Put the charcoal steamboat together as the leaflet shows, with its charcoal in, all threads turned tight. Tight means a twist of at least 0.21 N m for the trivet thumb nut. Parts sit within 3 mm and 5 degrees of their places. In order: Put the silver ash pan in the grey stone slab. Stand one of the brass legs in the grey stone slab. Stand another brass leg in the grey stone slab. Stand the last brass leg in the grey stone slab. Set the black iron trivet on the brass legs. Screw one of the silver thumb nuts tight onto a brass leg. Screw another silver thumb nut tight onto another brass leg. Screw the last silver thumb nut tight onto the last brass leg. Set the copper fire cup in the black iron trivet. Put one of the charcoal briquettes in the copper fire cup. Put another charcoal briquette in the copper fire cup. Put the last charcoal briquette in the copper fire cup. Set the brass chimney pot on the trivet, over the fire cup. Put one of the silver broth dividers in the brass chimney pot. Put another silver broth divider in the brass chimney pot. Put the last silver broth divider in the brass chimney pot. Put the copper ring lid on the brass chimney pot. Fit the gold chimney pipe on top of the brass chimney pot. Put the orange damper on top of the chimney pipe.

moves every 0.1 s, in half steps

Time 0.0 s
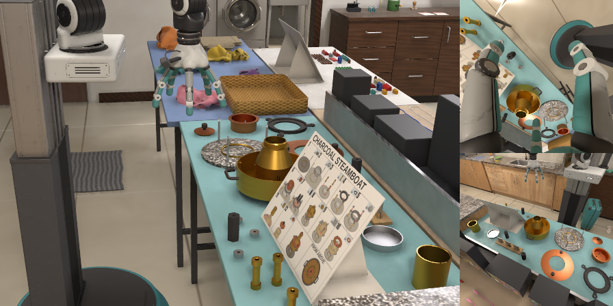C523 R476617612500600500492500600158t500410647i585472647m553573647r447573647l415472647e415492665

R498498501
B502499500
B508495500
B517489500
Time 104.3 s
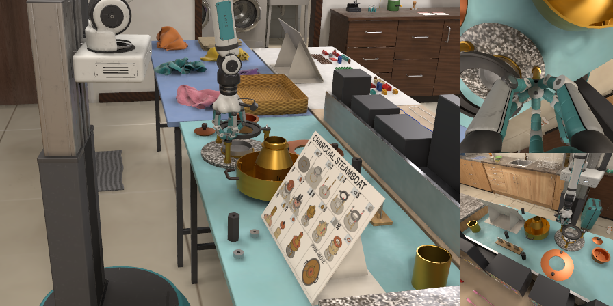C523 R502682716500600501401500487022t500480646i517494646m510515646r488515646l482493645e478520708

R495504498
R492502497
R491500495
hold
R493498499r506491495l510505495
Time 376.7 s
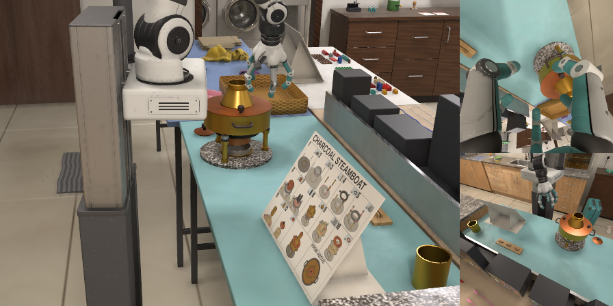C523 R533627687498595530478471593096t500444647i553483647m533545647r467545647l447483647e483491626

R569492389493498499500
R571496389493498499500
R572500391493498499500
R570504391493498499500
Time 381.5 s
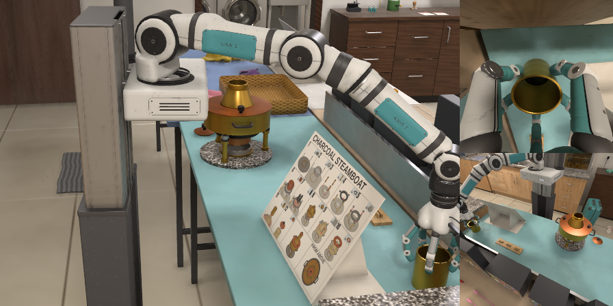C523 R627693546500600500430500571081t500452647i546485647m529540647r472539647l455485647e544577576

Rt500499500i499500500m497496500r503496500l505502500
Rt500501500i499500500m499499500r501499500l501501500
Rt500506499i492503498m495493498r505493498l508503498
Rt500512498i484505496m491487496r509487496l515505496
Rt500515496i480507494m488483494r512483494l520507494
R498494501l519506494
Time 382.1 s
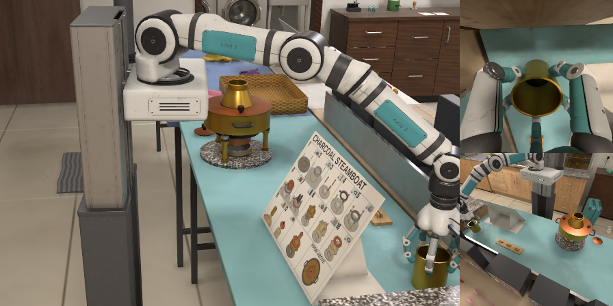C523 R627694546500600500430500571075t500455647i544486646m527537646r473537647l457486647e544578576

R498476501t500513496
R496450502
R494414507500504500500
R489388515500508500500
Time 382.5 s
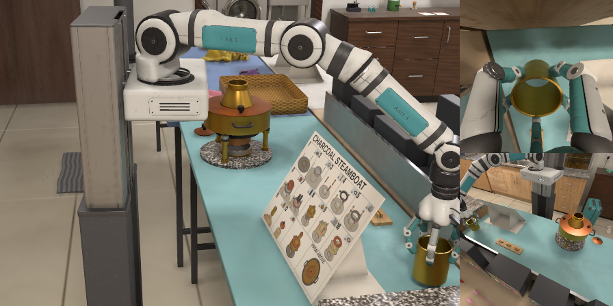C523 R626684546500600500430500572075t500455646i544486646m527537646r473537647l458486646e544568577

R481378532500510500500
R470382549501514502500
R460394566501514502500
R454404577500512500500
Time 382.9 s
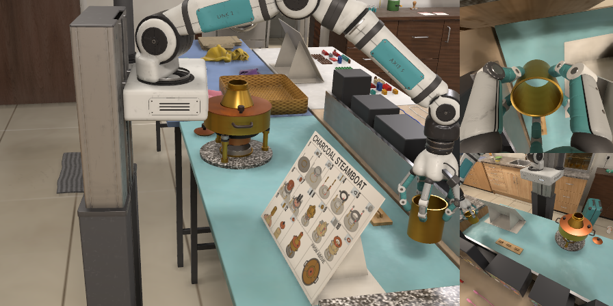C523 R622663554501600500436501577075t500455646i544486646m527537646r473537647l458486646e539541582

R447414587500512500500
R444420590501510502500
R442428595501508502500
R441434598501508502500
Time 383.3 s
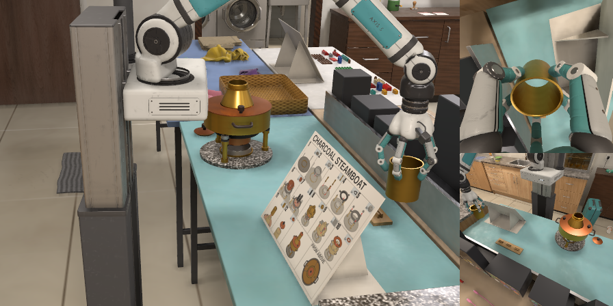C523 R610644575501600499443501582075t500455646i544486646m527537646r473537647l458486646e529520592

R440438600501506502500
R438442601501504502500
R438444603
R438448603503502501500m487484494r512484494l518506494
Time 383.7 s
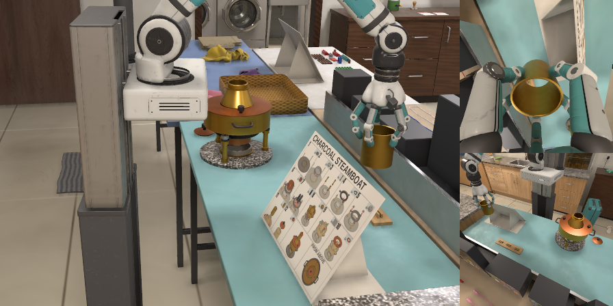C523 R597632596501600499446501584075t500455646i544486646m527537646r473537647l458486646e516506603

R437452604
R437454604
R437454604501498502500
R436456606500496500500
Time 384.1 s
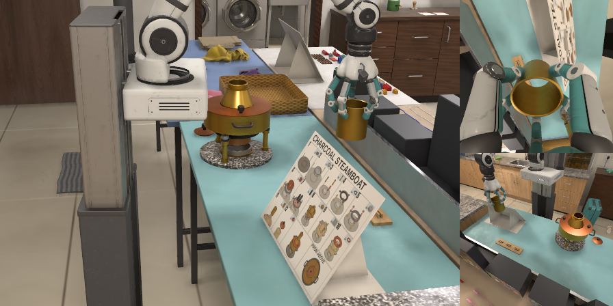C523 R584622619501600499446501584075t500455646i544486646m527537646r474537646l458486646e503497611

R436460606500494500500
R435462605501494502500
R435462605501494502500
R436464606503492501500
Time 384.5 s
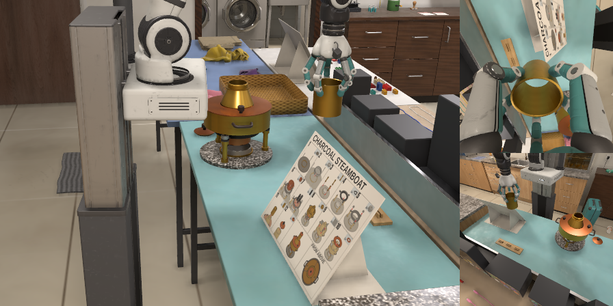C523 R570614642501600499443502582075t500455646i544486646m527537646r474537646l458486646e491492617

R436466606503490501500
R436468608503490501500
R434470609501490502500
R434470609501490502500
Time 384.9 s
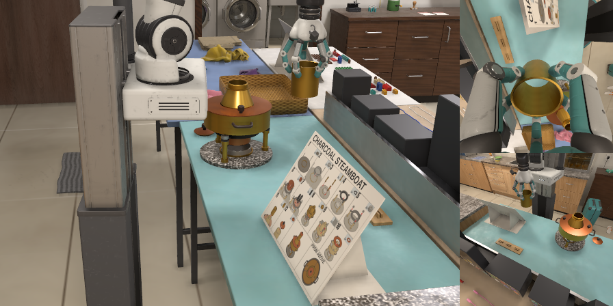C523 R556608665501600499438501578075t500455646i544486646m527537646r474537646l458486646e483490620

R434472609502490499500
R434474609502490499500
R433478610501490502500
R433480612501492502500
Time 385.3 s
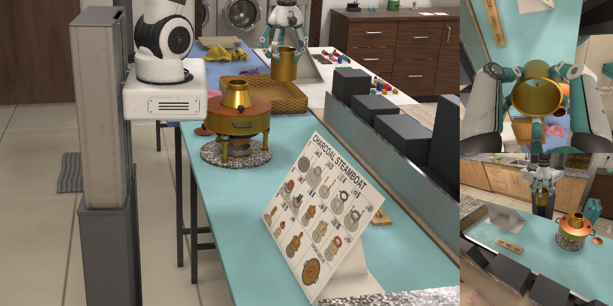C523 R542603688501600499432502573075t500455646i544486646m527537646r474537646l458486646e479490625

R435484611503492501500
R434486609503494501500
R433490610501494502500
R433494612
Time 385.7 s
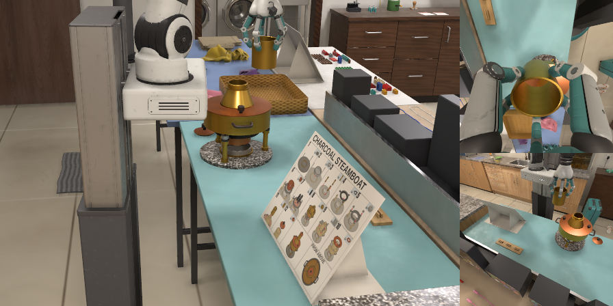C523 R528601712501600499429501570075t500455646i544486646m527537646r474537646l458486646e479493635

R433504612502498499500
R434514607
R439532599
R448548584503502501500m487485494l518507494
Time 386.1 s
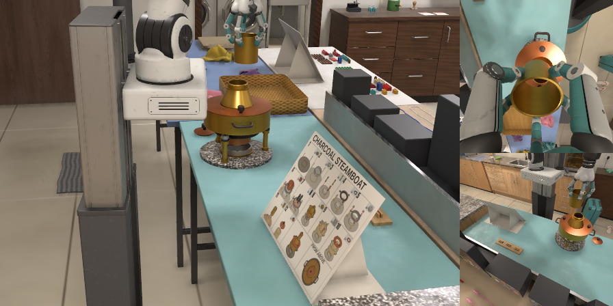C523 R514604735501600499428502570075t500455646i544486646m527537646r474537646l458486646e479499649

R466566555
R484572528
R495562509
R498542501
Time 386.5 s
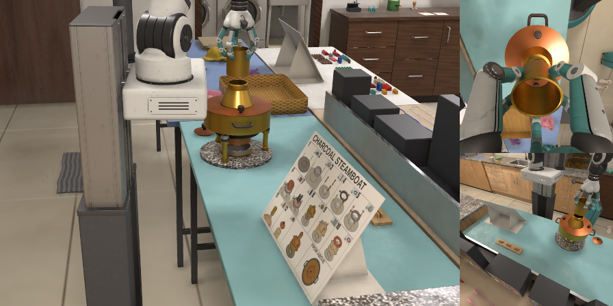C523 R510619744501600499429501570075t500455646i544486646m527538646r474537646l458487646e480506659

R498520496
hold
hold
hold
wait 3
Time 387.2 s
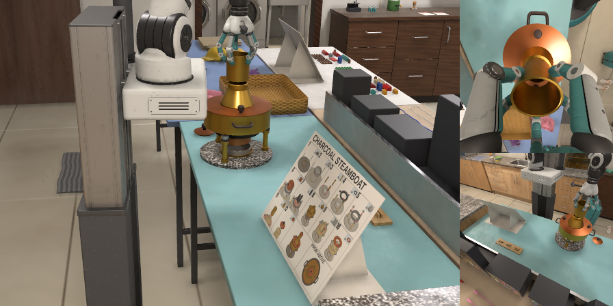C523 R510622744501600500429501570075t500455646i544486646m527538646r474537646l458487646e480506660

R500496496
hold
R500498496
hold
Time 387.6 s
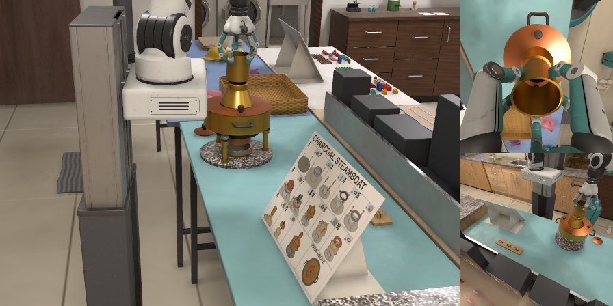C523 R510622743501600500429501570075t500455646i544486646m527538646r474537646l458487646e480506660

hold
R498506496
R498516494498500501500
R498522496i482507494
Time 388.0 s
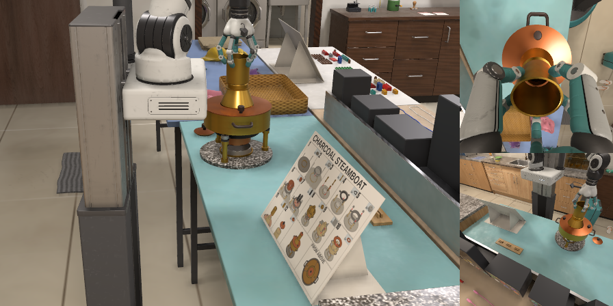C523 R510624743500600499429501570075t500455646i544486646m527538646r474537646l458487646e480507661

R499522498
R499520498
R498516496
R498508496
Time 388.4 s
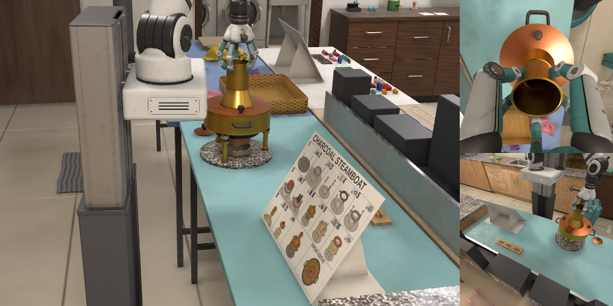C523 R510629743500600499429501570075t500455646i544486646m527538646r474537646l458487646e481509663

hold
hold
R499500498
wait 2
Rt500507498i491504498m493492498r506492498l509504498
Rt500499500i499500500m500499500r500499500l501500500
Ri501500500m500501500r500501500l499500500
Rm500501500
Rt500499500i501500500m500501500r500501500l499500500
R498494496r499501500
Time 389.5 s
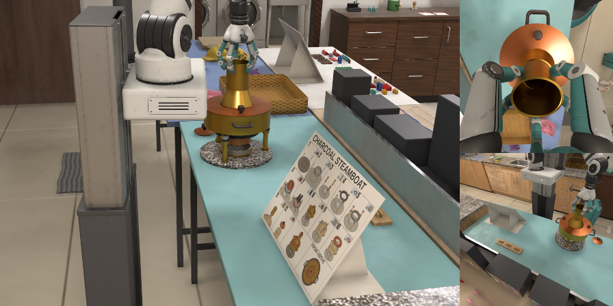C523 R510629743500600499429501570079t500453646i546486646m528540646r473539647l456486647e481509663

R498478496t500495500i504498500m503503500r497504500l495498500
R499456498t500492500i508497500m506507500r494507500l491497500
R499436498t500492500
R499426498t500494500m503504500l494498500
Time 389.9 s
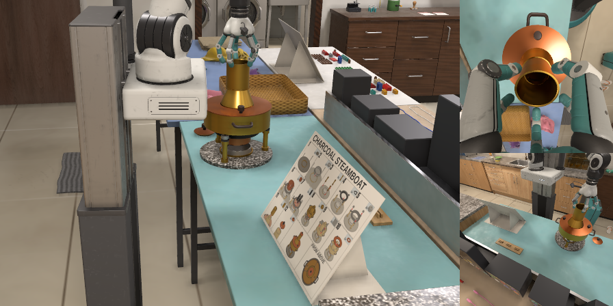C523 R510621743500600499429501570093t500446646i552484647m532545647r468544647l449484647e480506660

R499436498
R499456498
R499478498
R499492498
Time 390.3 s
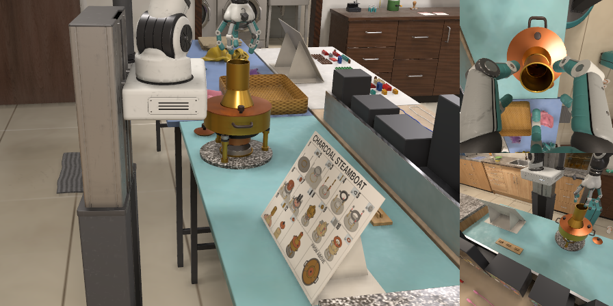C523 R510611743500600499429501570097t500443646i554483646m533546647r467546647l446483647e479503657

hold
hold
B500503500
B499512500
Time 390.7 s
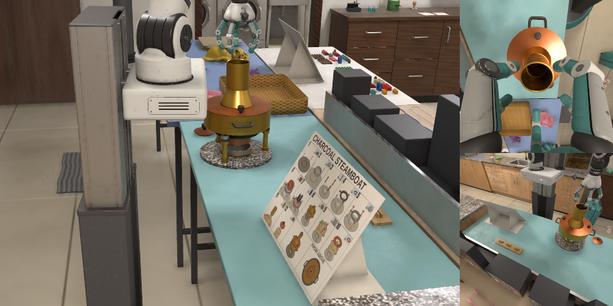C523 R510611743500600499429501570097t500443646i554483646m533546647r467546647l446483647e479503657

B497523500
B496534500
B495540499
B495540499
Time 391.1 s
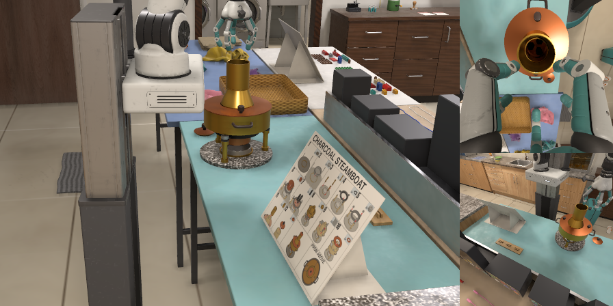C523 R507612759500600499429501570097t500443646i554483646m533546647r467546647l446483647e477504670

B496535500
B497526500
B499515500
hold
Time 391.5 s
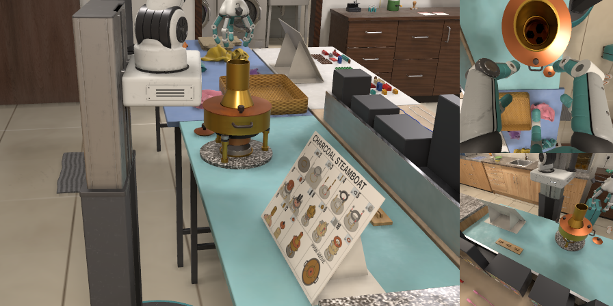C523 R505611768500600499429501570097t500443646i554483646m533546647r467546647l446483647e474503681

hold
hold
hold
hold
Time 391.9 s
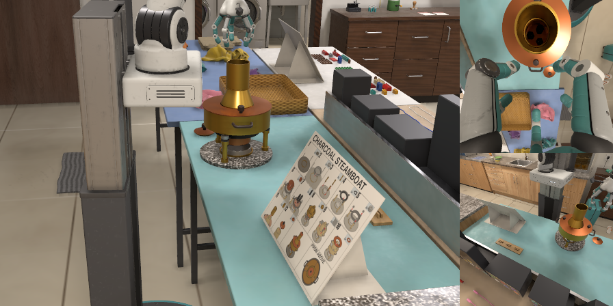C523 R506611767500600499429501570097t500443646i554483646m533546647r467546647l446483647e475503681

hold
hold
hold
R490504506500498500500t500502500i498500500m499498500r501499500l502500500
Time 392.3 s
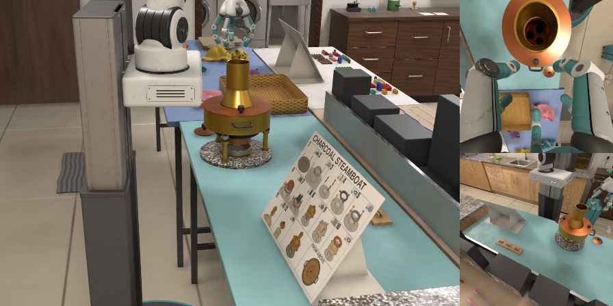C523 R506611767500600499429501570097t500443646i554483646m533546647r467546647l446483647e475503681

R479516517t500505500i495501500m497496500r503496500l505501500
R465546532500498500500t500509500i492502500m495493500r505493500l508502500
R456576540t500511500i490503500m494491500r507491500l510503500
R449596545t500511500i489504500m493490500r507490500l511504500
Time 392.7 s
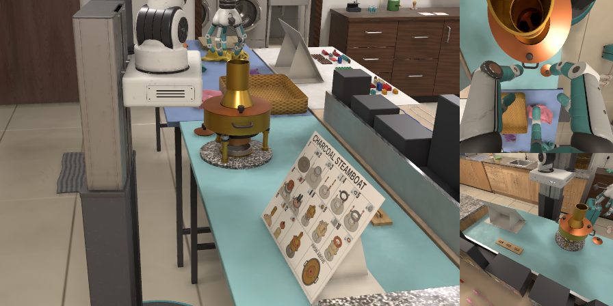C523 R498624775500600498428501569079t500453647i546485647m528539647r472539647l454485647e474509689

R452602546t500511500i489504500m493490500r507490500l511504500
R453606543503502501500t500511500i489504500m493490500r507490500l512504500
R454608541t500512500i489504500m493490500r507490500l512504500
R457608537502502499500t500511500i489504500m493491500r507491500l511503500
